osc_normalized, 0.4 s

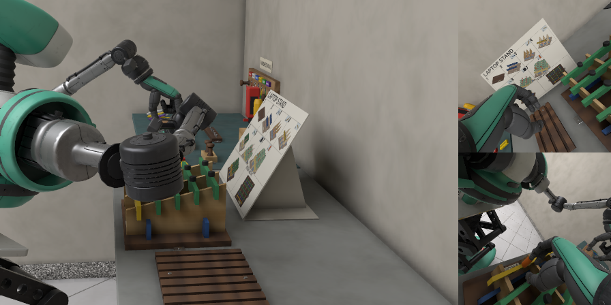R 335 -190 124, -2 19 -98, -8 98 19, 23, tips 15 28 125, 24 67 125, 6 65 125, -10 41 66, -22 39 60. L 562 8 188, 2 -4 -100, -77 63 -4, 23, tips 15 -28 125, 24 -66 125, 7 -66 125, -10 -40 66, -21 -39 60. Base. Camera -560 -1322 531, 70 68 -23, 70 -71 3

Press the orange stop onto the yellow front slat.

[-0.001, -0.014, -0.008, 0.000, 0.000, 0.000, 0.56, 0.000, 0.000, 0.000, -0.001, -0.009, 0.002, 0.000, 0.000, 0.000, 0.000, 0.000, 0.000, 0.000, 0.000, 0.000, 0.000, 0.000, 0.000, 0.000, 0.000, 0.000, 0.53, 0.000, 0.000, 0.000, 0.000, 0.000, 0.000, 0.000, 0.000, 0.000, 0.000, 0.000, 0.000, 0.000, 0.000, 0.000, 0.000, 0.000, 0.000]
